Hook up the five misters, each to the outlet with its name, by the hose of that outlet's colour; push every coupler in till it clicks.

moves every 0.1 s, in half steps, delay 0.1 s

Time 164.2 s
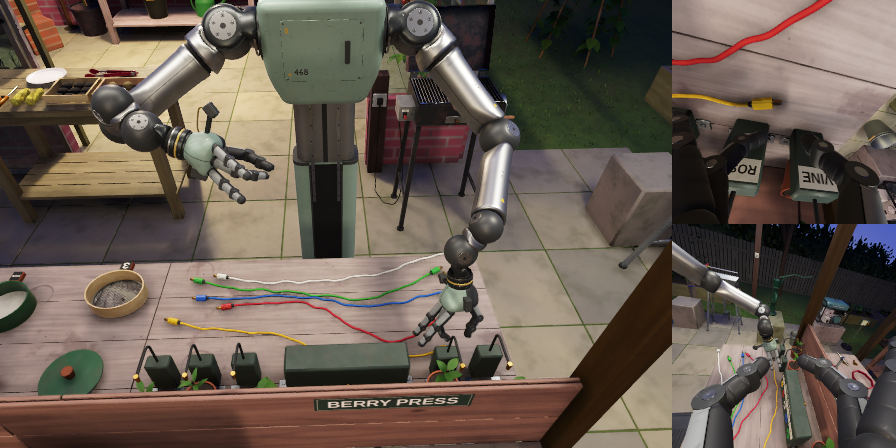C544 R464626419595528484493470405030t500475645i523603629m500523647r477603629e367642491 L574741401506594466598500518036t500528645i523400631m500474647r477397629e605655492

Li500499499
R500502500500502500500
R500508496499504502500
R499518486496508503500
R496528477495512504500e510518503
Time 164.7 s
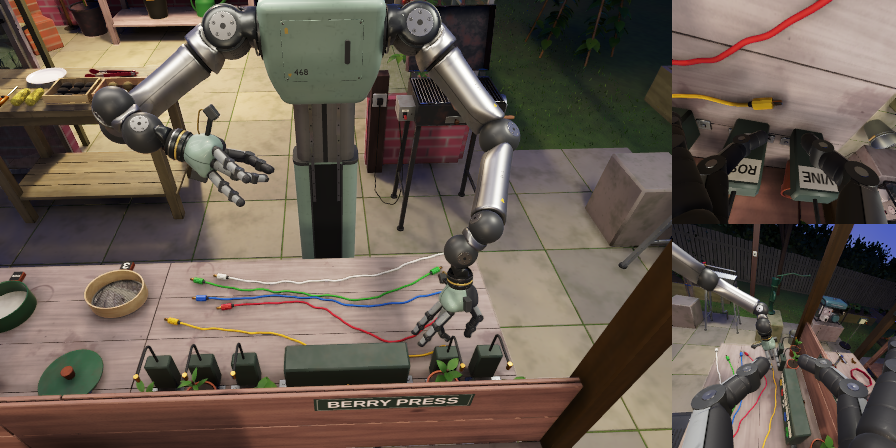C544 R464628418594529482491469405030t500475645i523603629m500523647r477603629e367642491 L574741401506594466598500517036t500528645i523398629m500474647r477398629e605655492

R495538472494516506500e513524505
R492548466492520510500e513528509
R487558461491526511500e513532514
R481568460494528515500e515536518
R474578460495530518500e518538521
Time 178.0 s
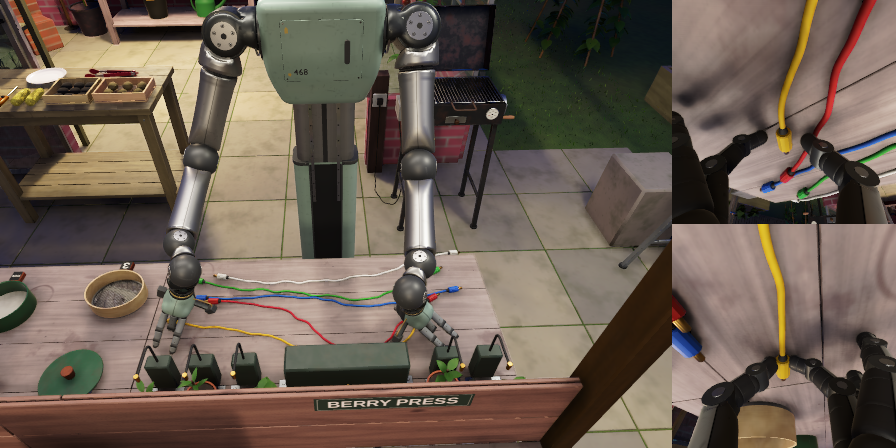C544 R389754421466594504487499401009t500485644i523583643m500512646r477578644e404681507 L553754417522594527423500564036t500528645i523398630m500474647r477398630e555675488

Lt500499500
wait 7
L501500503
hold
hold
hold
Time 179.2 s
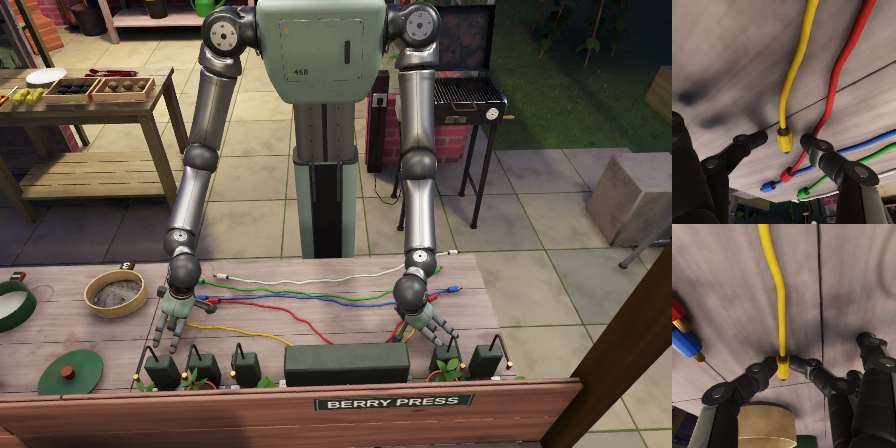C544 R389754421466594504487499401009t500485644i523583643m500512646r477578644e404681507 L553754417522594527423500564035t500527645i523398630m500474647r477398630e555675488

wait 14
L500494500t500501500m500498500
L498488499t500502500
hold
L501496503t500502500
Lm500499500
Lt500498500m500502500
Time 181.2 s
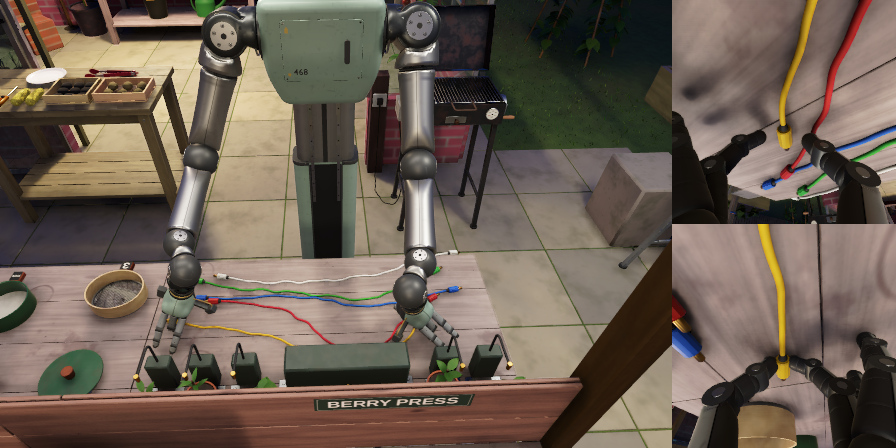C544 R389754421466594504487499401009t500485644i523583643m500512646r477578644e404681507 L553752417522594527423500564039t500529645i523398630m500473647r477398630e555675488

Lt500495500m500506500
hold
Lt500495500m500506500
Lt500495500
Lt500495499i500501500m500509498r500501500
Lt500499500i500499499m500501500r500499499
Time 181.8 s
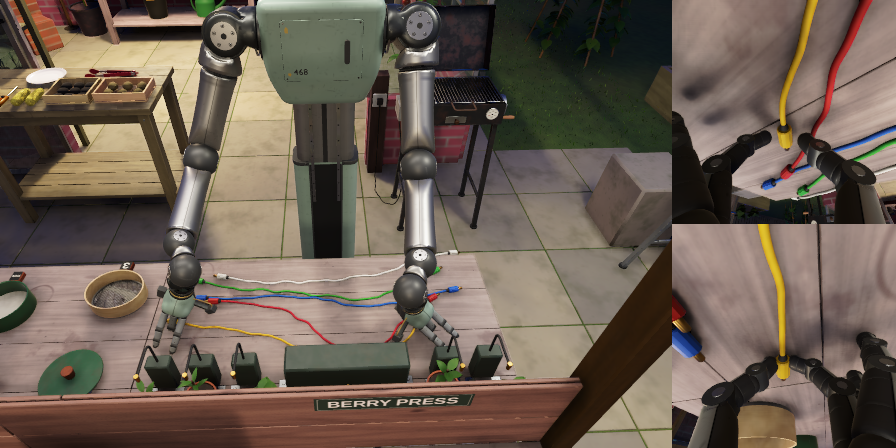C544 R389754421466594504487499401009t500485644i523583643m500512646r477578644e404681507 L553752417522594527423500564027t500524645i523398630m500479647r477398630e555675488

Lt500498500i500499499m500503499r500499499
Lt500500501m500497501
L501502503i500497497r500497497
L501506503
L501506503m500499500
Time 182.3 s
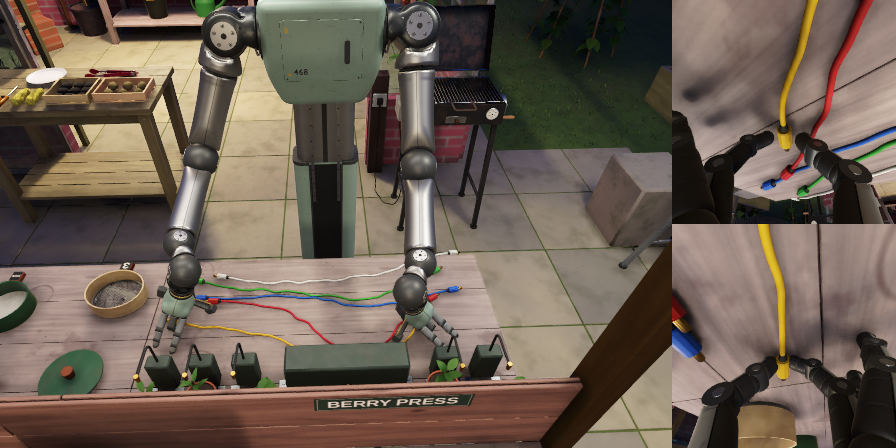C544 R389754421466594504487499401009t500485644i523583643m500512646r477578644e404681507 L553753417522594527423500564023t500522645i523399631m500481647r477399631e555675488

Li500497497r500497497
L500500500
Lt500497500i500498498m500502500r500498498
Lt500494500m500505500
hold
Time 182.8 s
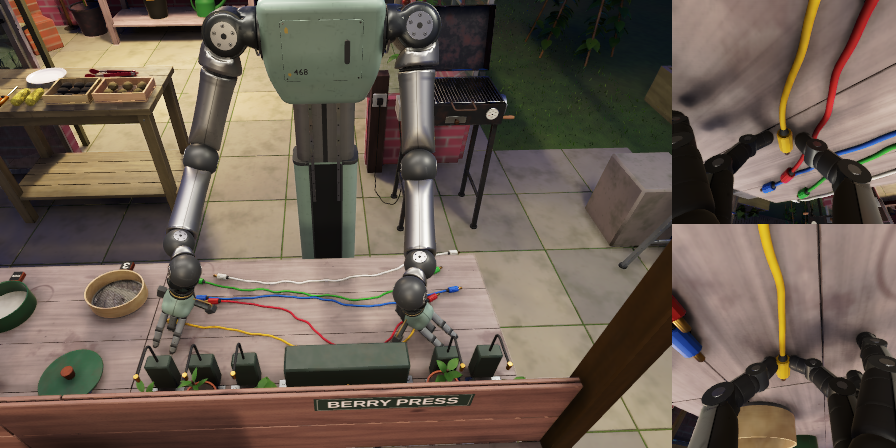C544 R389754421466594504487499401009t500485644i523583643m500512646r477578644e404681507 L553754417522594527423500564022t500521645i523400632m500481647r477400632e555675487

Lt500494500i500497497m500505500r500497497
Lt500494500m500505500
Lt500495498i500497497m500506498r500497497
L501500503t500487494i500499499m500520491r500499499
Lt500479488i500502502m500533481r500502502
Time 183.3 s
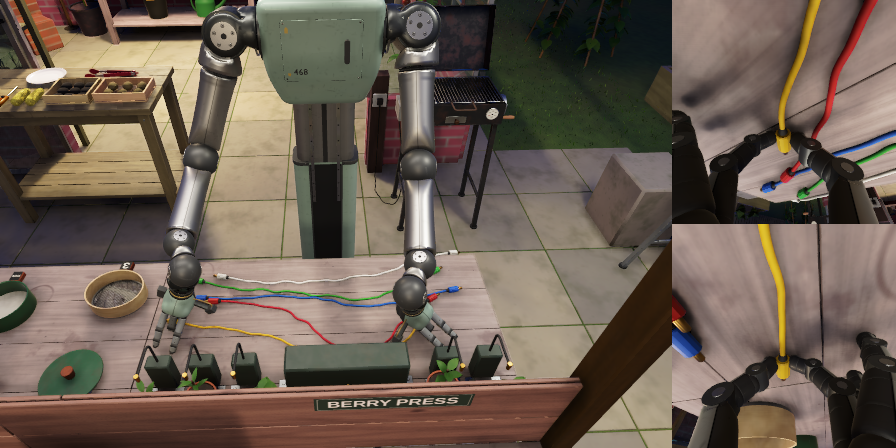C544 R389754421466594504487499401009t500485644i523583643m500512646r477578644e404681507 L553754417522594527423500564012t500515646i523401632m500485647r477401632e555675487

Lt500476487i500505504m500536478r500505504
Lt500476487i500506505m500536478r500506505
Lt500477488i500506504r500506504
Li500505503r500505504
Li500503502
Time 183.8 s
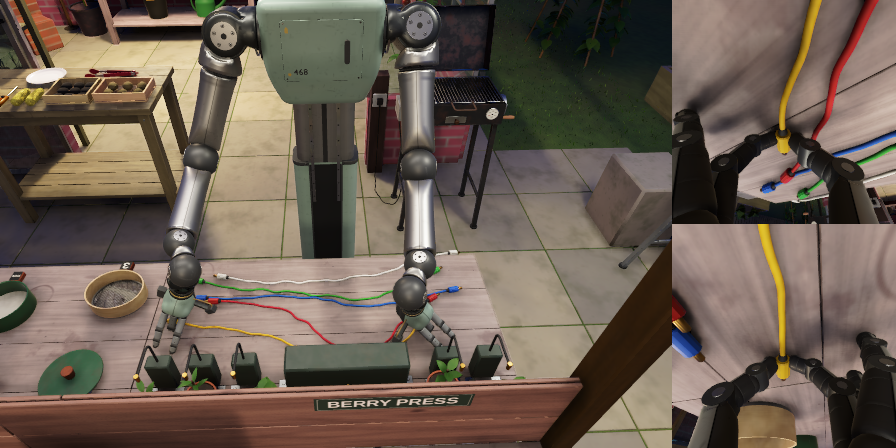C544 R389754421466594504487499401009t500485644i523583643m500512646r477578644e404681507 L553754417522594527423500564009t500513644i523409639m500486646r477409639e555675487

hold
hold
hold
Re492492486
Li500499499r500501501
Re488488477
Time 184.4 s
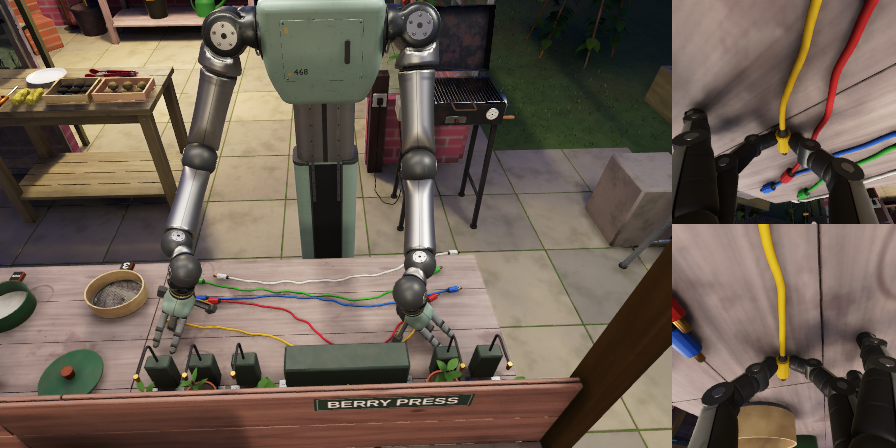C544 R389754421466594504487499401009t500485644i523582643m500512646r477578644e404680506 L553754417522594527423500564009t500513644i523413641m500486646r477411640e555675487

Re485486473
Re487484474
Re488484473 L501500503
Re486482472
Re485482469
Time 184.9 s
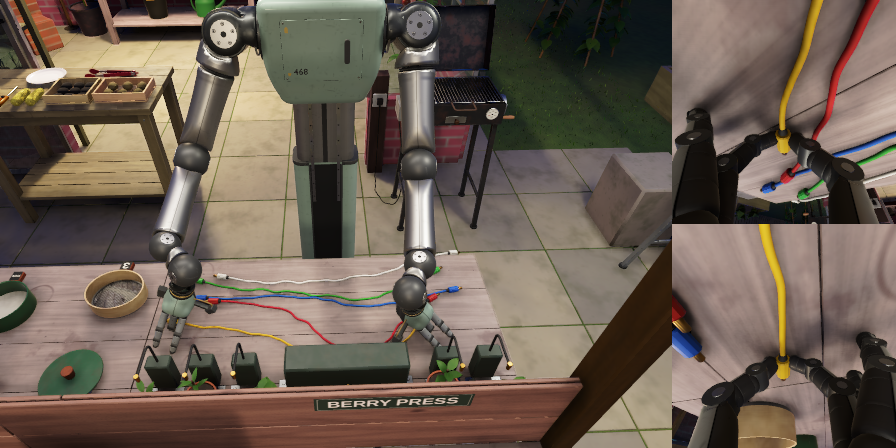C544 R389754421466594504487499401009t500485644i523582643m500512646r477578644e400677502 L553754417522594526423500564009t500513644i523414642m500486646r477413641e555675487

Re485480469
Re483478468
R501502503e482474467
Re482472467
Re483472468
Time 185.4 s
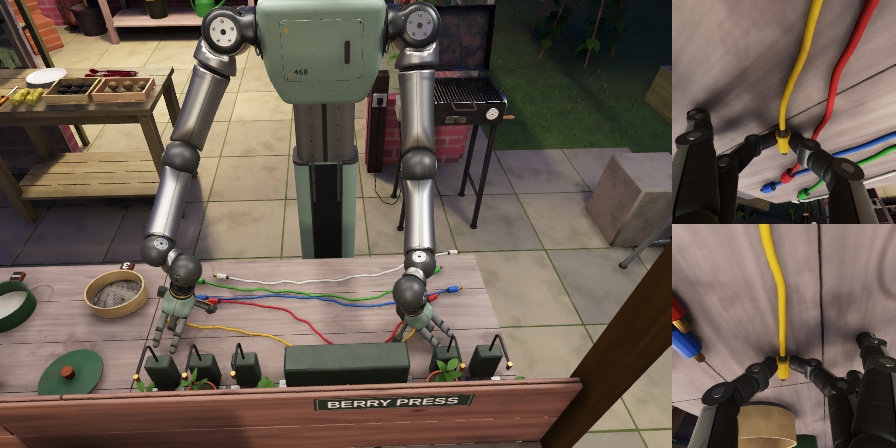C544 R389754421466594504487499401009t500485644i523582643m500512646r477578644e395672495 L553754417522594526423500564009t500513644i523414642m500486646r477413641e555675487

Re483470468
Re483470468
Re485470469
Re487470470
Re487468470
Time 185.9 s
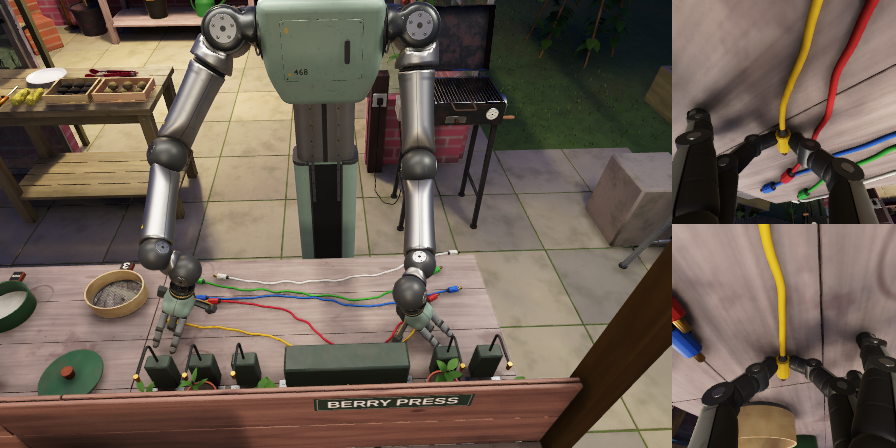C544 R389754421466594504487499401009t500485644i523582643m500512646r477578644e390664488 L553754417522594526423500564009t500513644i523414642m500486646r477413641e555675487

R500502504502498501500e490468469
Re488460464
Re492464466
Re496470470
Re500470470
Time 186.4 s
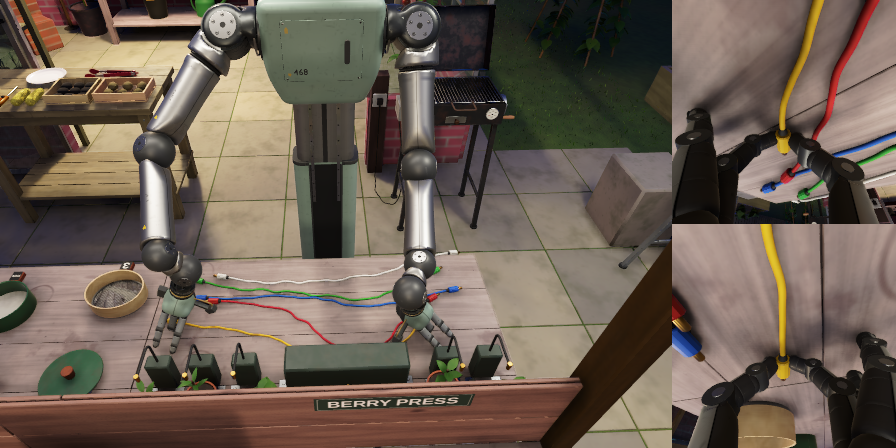C544 R389754421465594503487499401009t500485644i523582643m500512646r477578644e386656481 L553754417522594526423500564009t500513644i523414642m500486646r477413641e555675487

R501498503501498498500e499472477 L501492503499502502500
R500488504501496498500e493476484 L501478503499506502500
R501474507501492498500 L502464508497514501500
R502460508499486497500t500519491i500497501m500470483r500499501 L506454515497524501500
R502452508498480499500t500513495i500497501m500479490r500497502 L510450519497530501500
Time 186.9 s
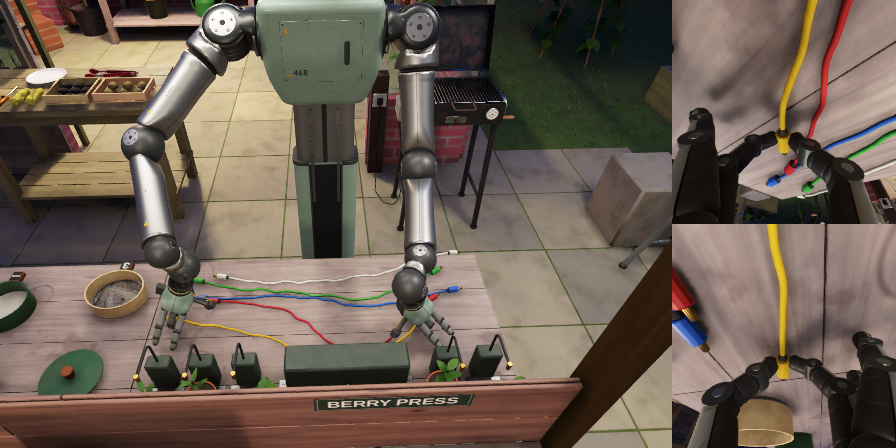C544 R388751422466594502491499400009t500485644i523579645m500512646r477578644e382649478 L553749418524594523429501570009t500513644i523416643m500486646r477413641e556677491

R501452510496478498500t500510496m500482492r500498501 L514452524497534501500
R502454513497474496500 L517458528495538502500e505518541
R501456514497472496500r500501500 L519462529495538502500
R500458516497472496500 L520464529495538502500
R500462516497472496500 L520466529497536501500
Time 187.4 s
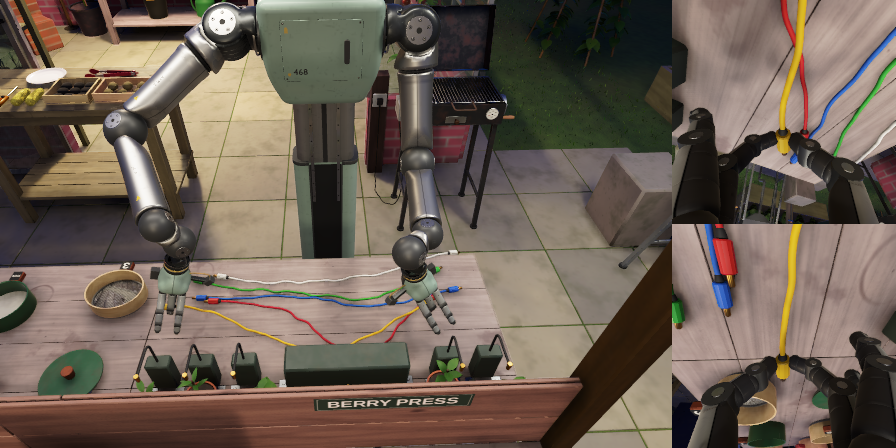C544 R389738424470595492515496401010t500484645i523577645m500512647r477577645e372642484 L556737424528595509456504590009t500513644i523416643m500486646r477413641e557683503

R500464516496472498500 L519466531497538501500
R501464514495472497500 L518468530496538503500
R504466514496472495500 L515472527495538502500
R506470515497470496500 L512474525495538502500
R508474511497472496500 L509478521496538500500
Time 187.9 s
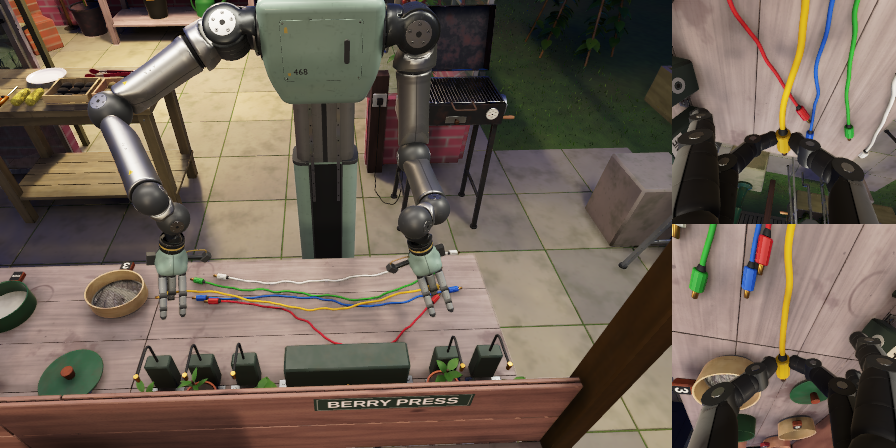C544 R389729428476595481541492409010t500484645i523577646m500512647r477578646e362635493 L561729431528596495491508599009t500513644i523416643m500486646r477413641e557687517

R511478509496472495500 L504482518497538501500
R514484508496472495500 L501486514496536503500
R516488509495470497500 L499488511495538502500
R518490508495470497500 L497492510495538502500t500478489m500537477
R519492506497472496500 L493494508495538502500
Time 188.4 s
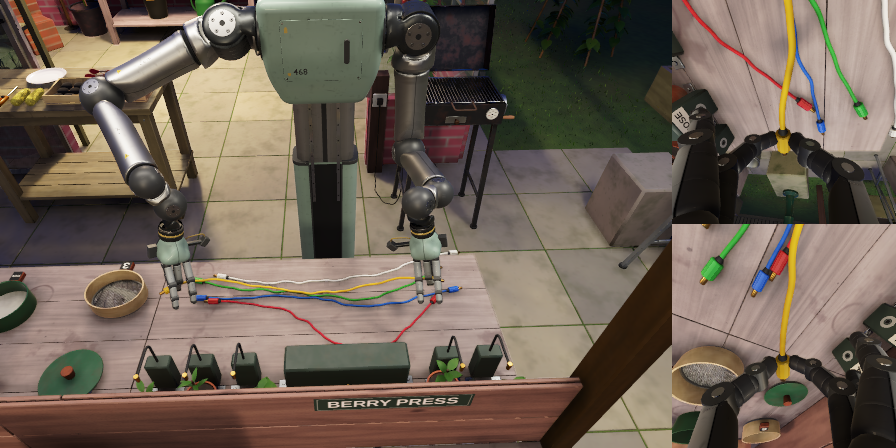C544 R392725429485595472564487424010t500484645i523577646m500512647r477578646e356629500 L561724434523595481526513596009t500513644i523416643m500486646r477413641e555689526

R522496505497472496500 L492498507496538503500
R523498504495472497500 L489500503496536503500
R527500501495472497500 L487502499495536502500
R531502497496472495500 L484504496495538502500
R541506493496470495500 L483508493495538502500
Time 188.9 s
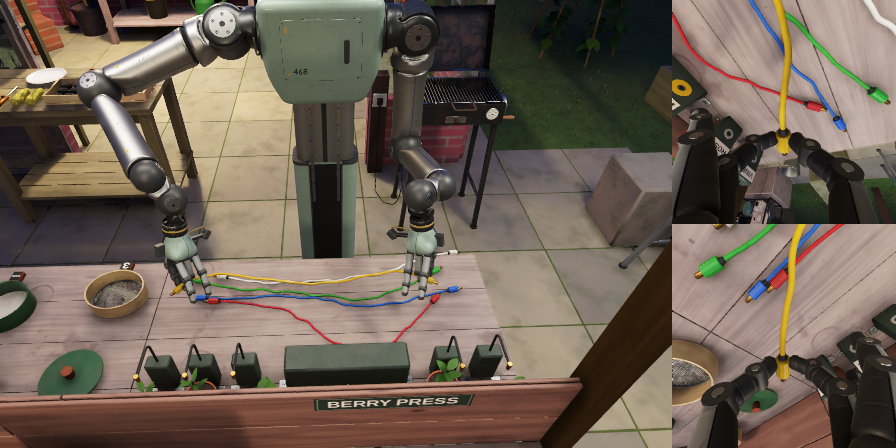C544 R398725429496594466581483444010t500484645i523577646m500512647r477578646e354627504 L557724434513594470558517580009t500514644i523416643m500487646r477413641e553689531

R550512484497470496500 L480510487495538502500
R561518477497472496500 L477514480495538502500
R567522470495472497500 L472518476495538504500
R569526470495472497500 L470522472496538503500
R569526470495470497500 L465522469495540502500
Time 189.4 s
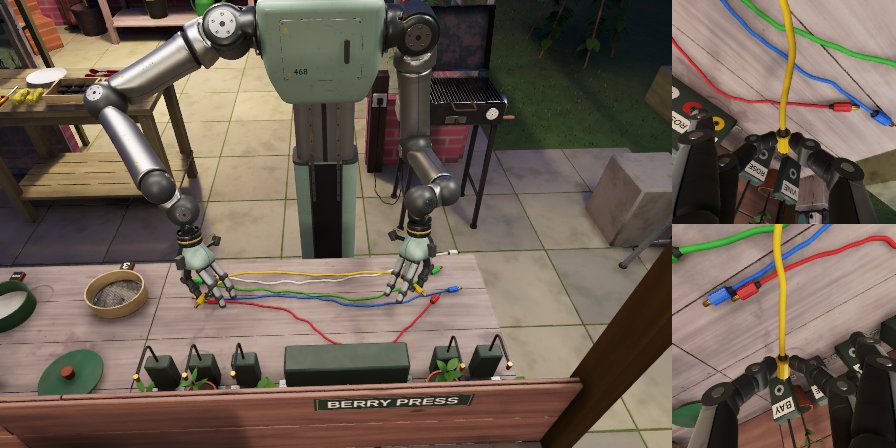C544 R413730423509593464592479468010t500484645i523577646m500512647r477578646e357633500 L550728429500593463582521554009t500514644i523416643m500487646r477413641e560689530

R569524470496470495500 L467524468494538503500
R569524470496472495500 L467524468494538503500
R568524469495472497500 L466524467494538503500
R568524469495472497500 L466524467495538502500
R563526469496474498500 L464524466495538502500
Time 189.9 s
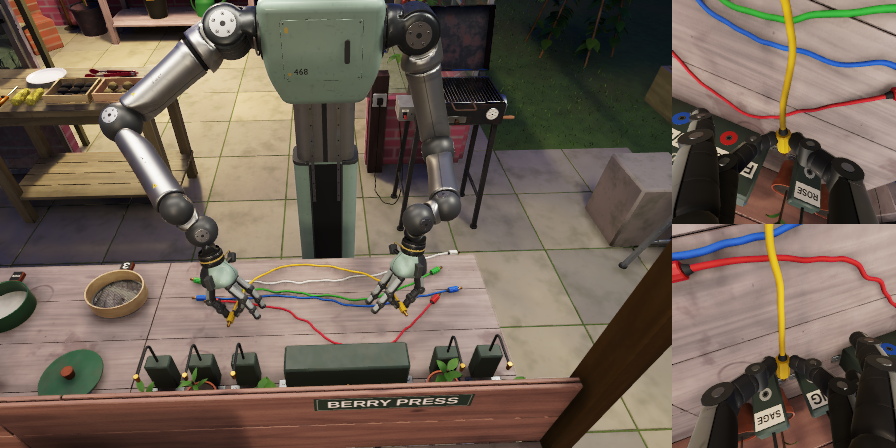C544 R432737414521591465597475495010t500484645i523577646m500512647r477578646e367642491 L540735420485591462595524520009t500514644i523416643m500487646r477413641e575685522

R555530466496476498500 L464524466494538503500
R541530463496482498500 L468528462494534503500
R520528463e540514465 L479536456497524501500
R507520467 L488534455499514502500
R499510472 L496520461
